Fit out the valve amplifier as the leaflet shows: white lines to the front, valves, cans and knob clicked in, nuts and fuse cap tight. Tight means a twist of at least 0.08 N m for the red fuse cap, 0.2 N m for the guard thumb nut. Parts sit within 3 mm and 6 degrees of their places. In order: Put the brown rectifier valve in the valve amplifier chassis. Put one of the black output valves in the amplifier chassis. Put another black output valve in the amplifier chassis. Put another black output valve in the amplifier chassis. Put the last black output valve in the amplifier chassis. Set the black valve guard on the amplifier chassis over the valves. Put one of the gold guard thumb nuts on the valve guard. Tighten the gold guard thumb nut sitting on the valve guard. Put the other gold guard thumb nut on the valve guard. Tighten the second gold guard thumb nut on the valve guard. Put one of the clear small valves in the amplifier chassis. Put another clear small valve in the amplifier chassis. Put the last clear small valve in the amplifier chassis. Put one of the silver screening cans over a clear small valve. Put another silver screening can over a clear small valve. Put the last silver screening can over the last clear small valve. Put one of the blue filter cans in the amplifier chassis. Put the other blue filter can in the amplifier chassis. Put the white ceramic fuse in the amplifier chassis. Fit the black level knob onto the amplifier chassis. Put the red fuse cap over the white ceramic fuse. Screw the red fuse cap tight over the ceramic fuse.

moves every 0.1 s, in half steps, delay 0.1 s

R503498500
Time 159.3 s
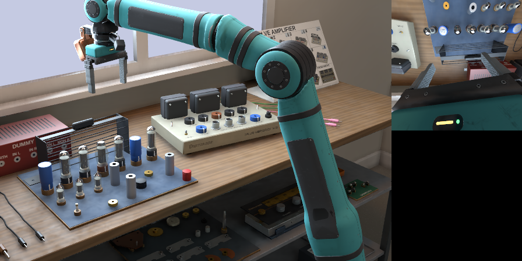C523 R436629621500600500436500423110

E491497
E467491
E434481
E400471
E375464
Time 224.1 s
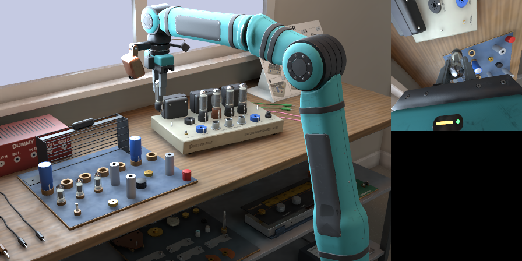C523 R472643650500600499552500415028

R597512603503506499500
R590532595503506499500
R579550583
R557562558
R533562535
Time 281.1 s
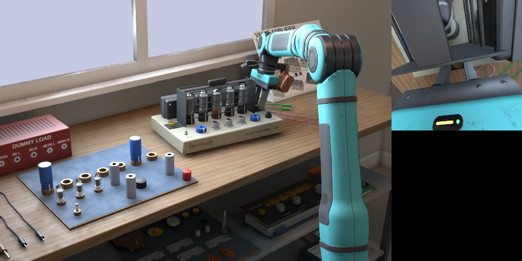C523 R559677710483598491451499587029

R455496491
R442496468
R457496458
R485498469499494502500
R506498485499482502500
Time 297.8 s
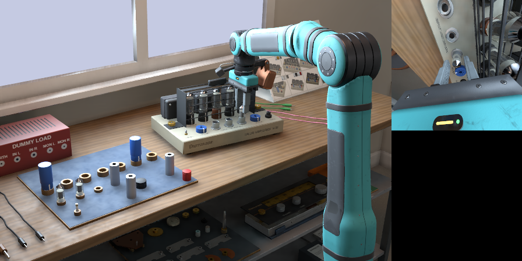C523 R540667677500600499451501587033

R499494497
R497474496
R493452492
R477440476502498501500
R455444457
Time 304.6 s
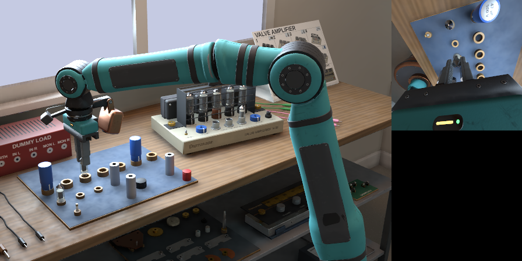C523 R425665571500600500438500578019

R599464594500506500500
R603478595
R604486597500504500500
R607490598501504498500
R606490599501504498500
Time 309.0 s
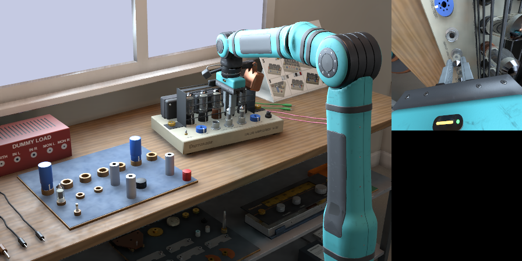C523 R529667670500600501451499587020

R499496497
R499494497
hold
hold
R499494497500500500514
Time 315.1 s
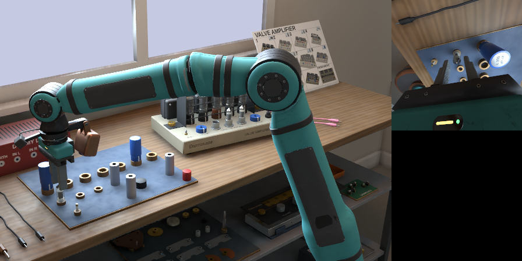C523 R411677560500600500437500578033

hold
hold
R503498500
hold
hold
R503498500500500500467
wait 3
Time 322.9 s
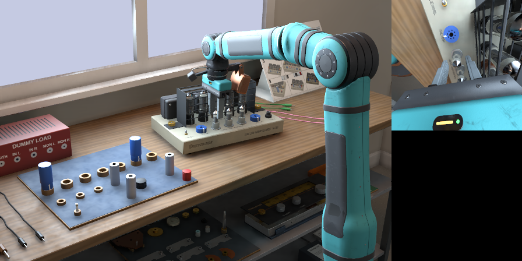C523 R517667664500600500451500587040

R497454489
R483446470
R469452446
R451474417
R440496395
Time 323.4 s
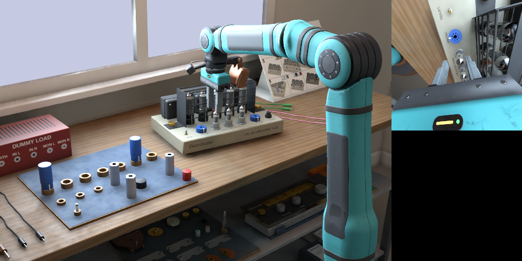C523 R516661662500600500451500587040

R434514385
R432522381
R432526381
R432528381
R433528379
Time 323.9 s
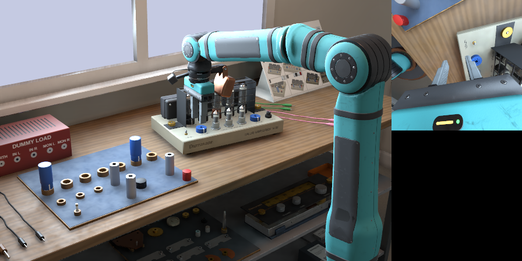C523 R501662637500600501451500587040

R432528381
R433528384
R437526388
R446522405
R457516425
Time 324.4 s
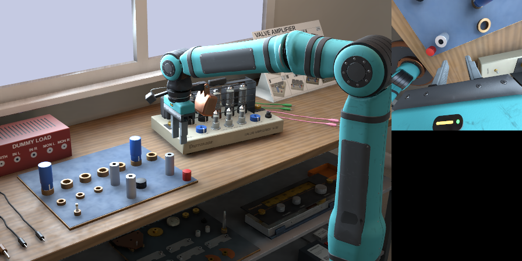C523 R488668615500600501451500587040

R476510454
hold
hold
hold
R500498500500502500500
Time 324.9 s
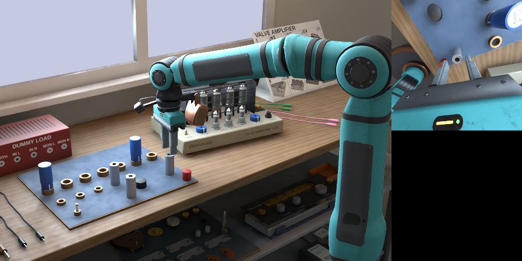C523 R481671603500600500451500587040

hold
hold
hold
R503514499
R502530501
R502542501
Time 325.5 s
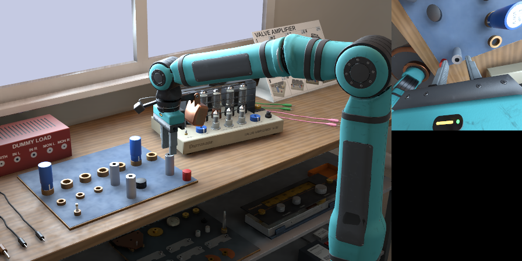C523 R481671603500600500451500587040

R502540501
R503526499
hold
hold
hold
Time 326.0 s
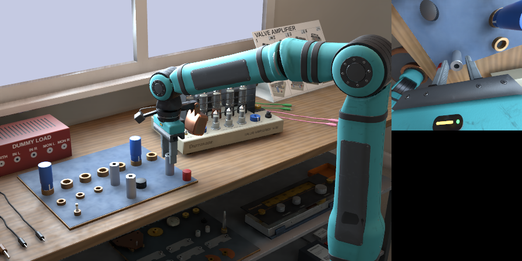C523 R481678603500600500451500587040

hold
hold
R503498499
R504498500
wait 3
R500498500500500500460
hold
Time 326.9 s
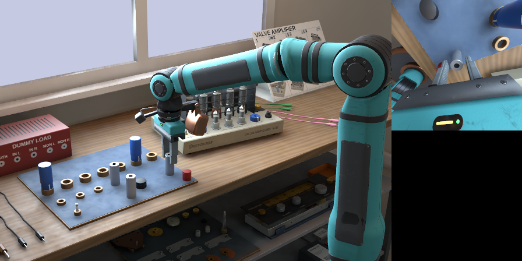C523 R482678604500600500451500587040

hold
hold
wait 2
R503474502
R510452508
R527436529
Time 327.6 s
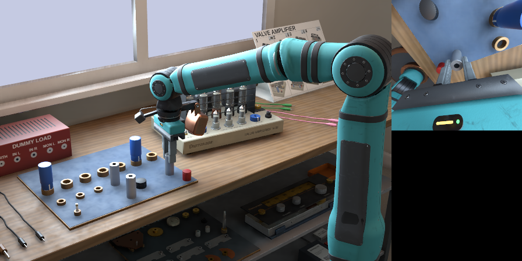C523 R482678604500600500451500587026

R546434553
R565442577
R573448591
R579452597
R583454599
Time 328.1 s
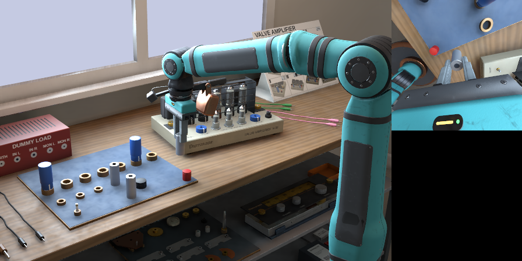C523 R491665615500600500451500587026

R583454601
R583454601
R582454600
R583454599
R583454599
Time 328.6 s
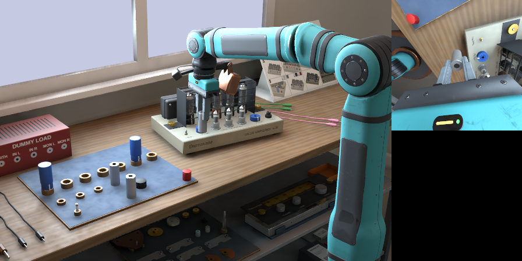C523 R508656636499600500451500587026

R583454601
R583454601
R582456600
R583458599
R581464598
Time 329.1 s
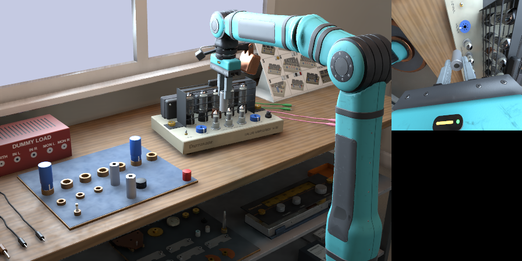C523 R525647658499600500451500587026

R574482589
R562502573
R542528548
R522540526
R509534509
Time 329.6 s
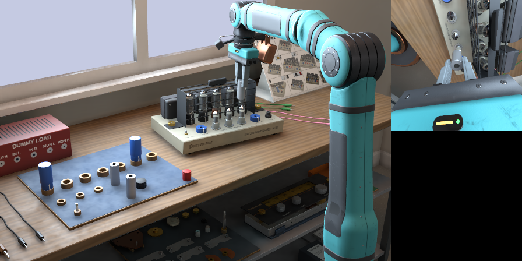C523 R539644676500600500451500587026

R502518501500500500500
hold
hold
hold
hold
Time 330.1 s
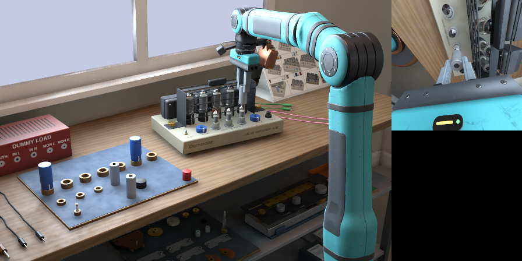C523 R540649677500600500451500587026

hold
hold
R498498495
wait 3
R501496498
hold
R501500498
R501518498
R501538498
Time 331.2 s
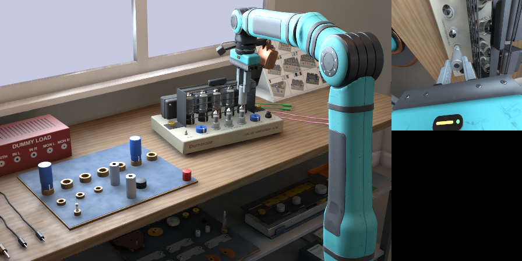C523 R540649677500600500451500587026

R501554498
R499556497
R500540496
hold
hold
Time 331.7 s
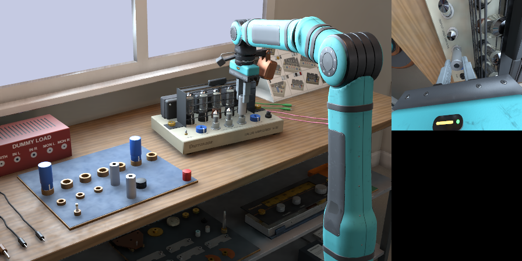C523 R540659677500600499451500587026

hold
hold
R501508498
R501520498
R501530498
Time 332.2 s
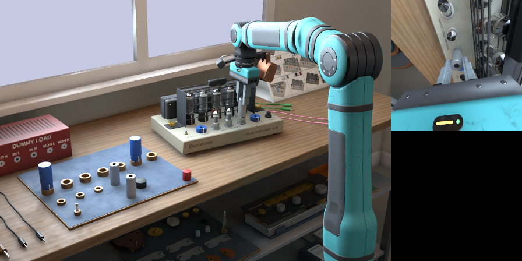C523 R540661677500600500451500587026

R499532497
R499532497
R499530497
R501520498
hold
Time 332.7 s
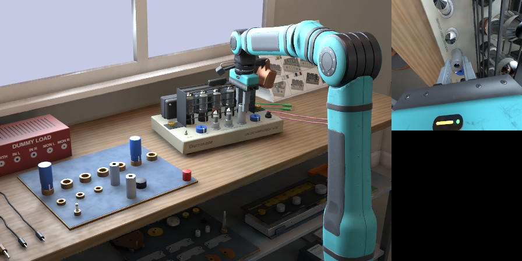C523 R540666677500600500451500587026

hold
R501506498
R501494498
R501492498
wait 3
R501492498500500500514
hold
hold
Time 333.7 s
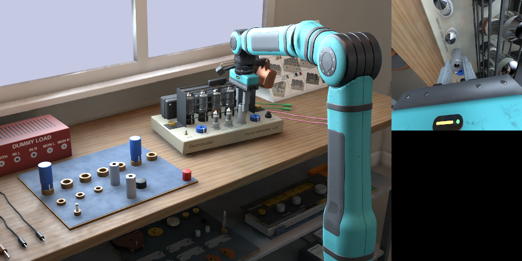C523 R540666677500600500451500587026

hold
hold
hold
R499484497
R500460496
R491440488
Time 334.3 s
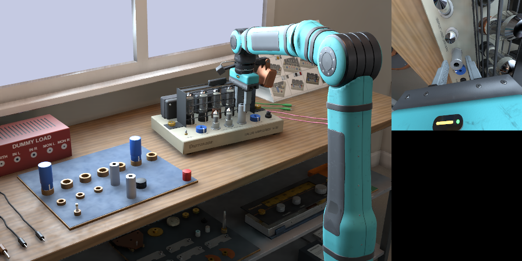C523 R540665677500600500451500587040

R474434472
R449448451
R425468429
R407490412
R399504403
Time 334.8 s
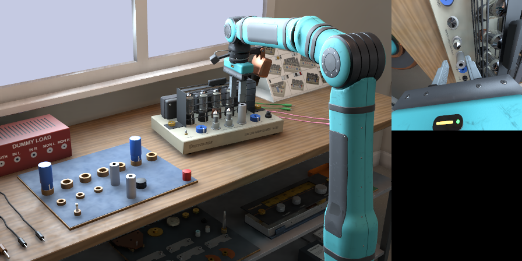C523 R533655670500600500452500587040

R397514402
R397518402
R395518401
R395518401
R395520401
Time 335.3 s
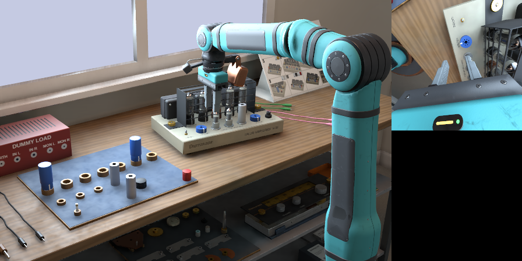C523 R512657650500600500452500587040

R395518401
R395518401
R397518402
R396520403
R396520403
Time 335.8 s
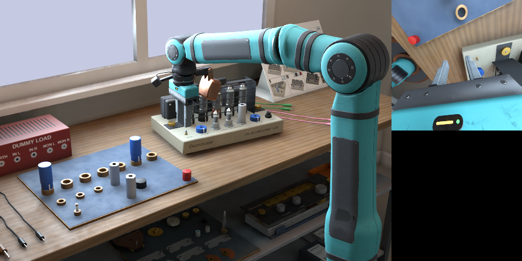C523 R489661630500600500451500587040

R394520402
R395518401
R395518401
R397518402
R396520403
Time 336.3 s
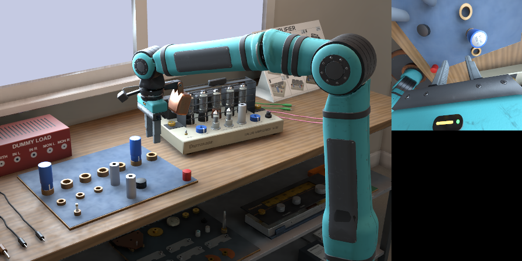C523 R467666609500600500452500587040

R399520405
R408516415
R425514429
R448508450
hold
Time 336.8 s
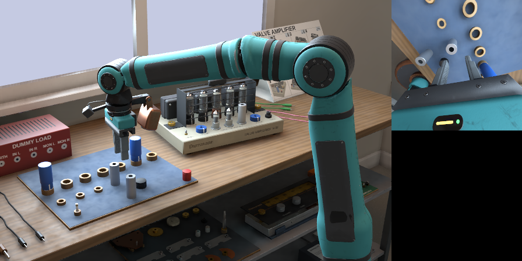C523 R448670592500600500451500587040

R490500490
hold
hold
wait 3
R503496502
R504496505
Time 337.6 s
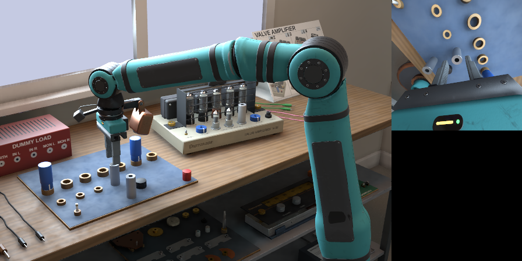C523 R443671587500600500451500587040

hold
hold
hold
R503514499
R505530498
R505540498
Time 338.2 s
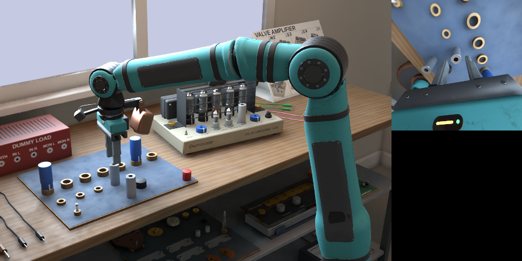C523 R443671588500600500451500587040

R503538499
R503526499
hold
hold
hold
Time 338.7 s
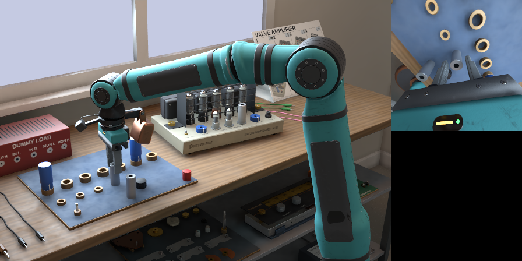C523 R443678587500600500451500587040

R503498499500500500460
hold
hold
hold
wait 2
R503474502
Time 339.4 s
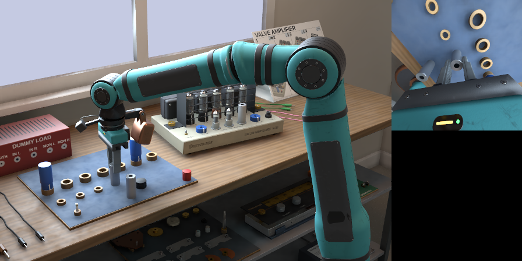C523 R443678587500600500451500587026

R506448506
R522422519
R540412536
R564416558
R580428574
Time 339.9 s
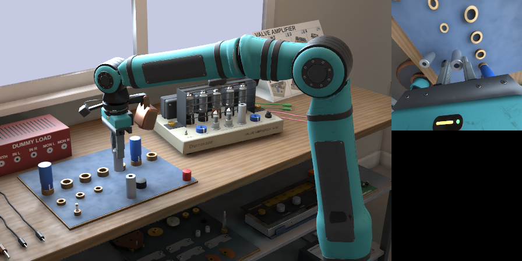C523 R446668590500600500451500587026

R591446587
R595458592
R599468594
R599474594
R601476595
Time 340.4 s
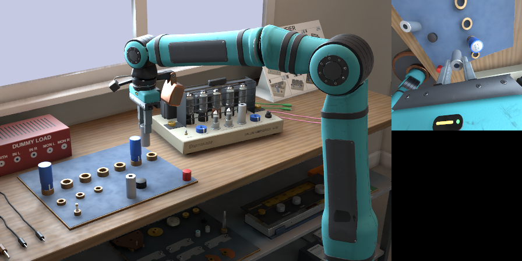C523 R466656609499600499451500587026

R601478595
R602476593
R602476593
R601476595
R599478594
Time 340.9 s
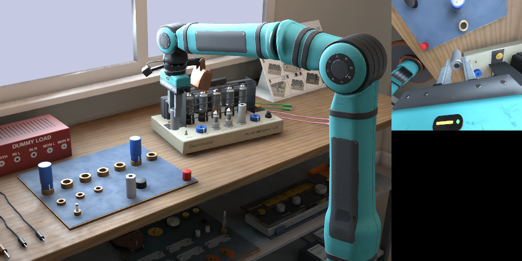C523 R487651629499600499451500587026

R599478594
R599478594
R601476595
R601476595
R601478595
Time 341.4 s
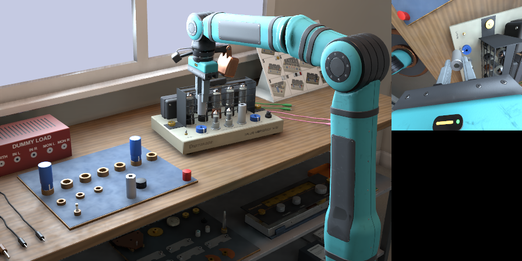C523 R508647650499600499451500587026

R597478593
R590488585
R578498573
R556520552
R534534530
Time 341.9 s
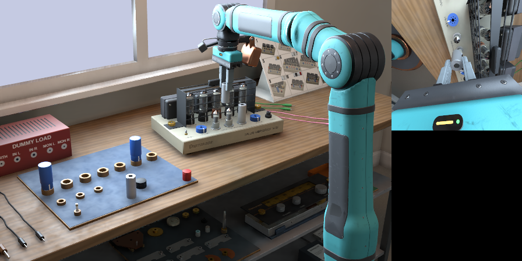C523 R526644668499600499451500587026

R514530512
hold
hold
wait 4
R498498495
hold
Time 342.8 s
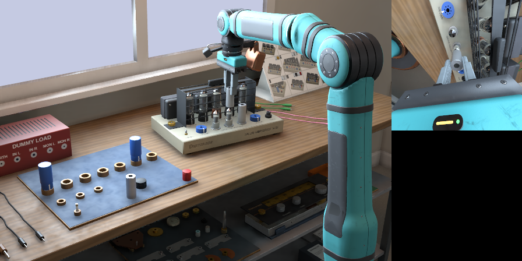C523 R529649671500600500451500587026

hold
hold
R499496497
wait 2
R499518497
R501538498
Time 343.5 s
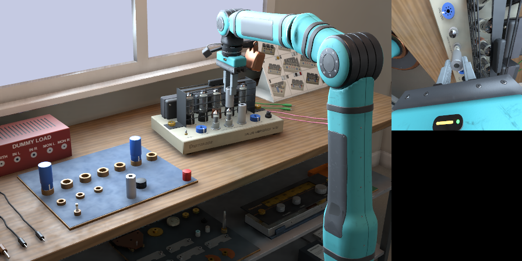C523 R529649670500600500451500587026

R501554498
R501556498
R499538497
R500520496
hold
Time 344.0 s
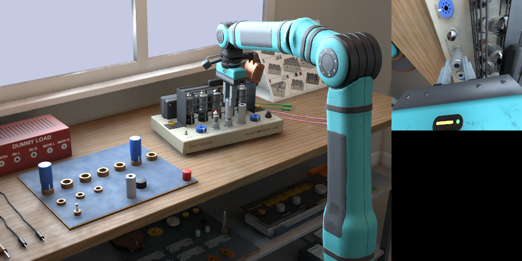C523 R529659671500600500451500587026

hold
hold
hold
R501508498
R501520498
R501530498
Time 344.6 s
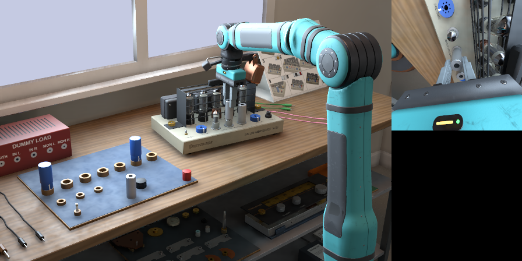C523 R529661670500600500451500587026

R501532498
R501532498
R501530498
R499522497
hold
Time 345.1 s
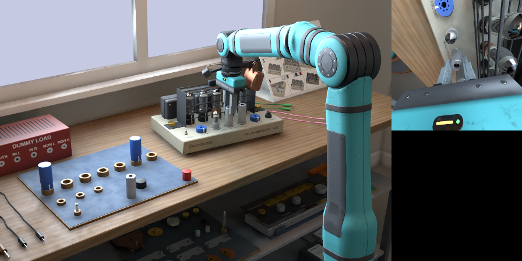C523 R529666670500600500451500587026

hold
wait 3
R501502498
R501494498
hold
R501492498
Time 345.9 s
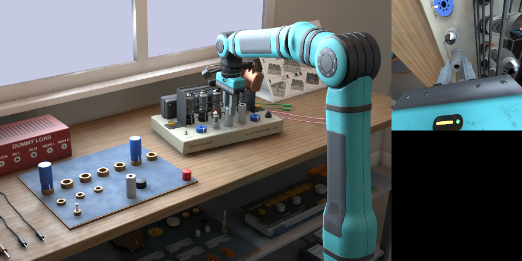C523 R529667670500600500451500587026

hold
hold
R499492497501500498514
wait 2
R501496498500500500500
hold
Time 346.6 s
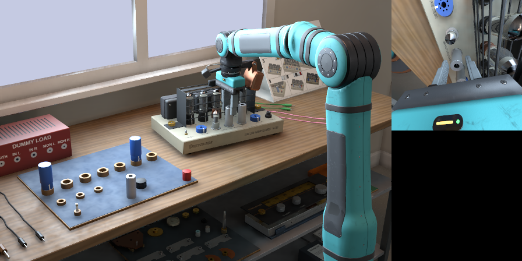C523 R529666670500600500451500587040

hold
R500486496
R500464496
R493444487
R484434475
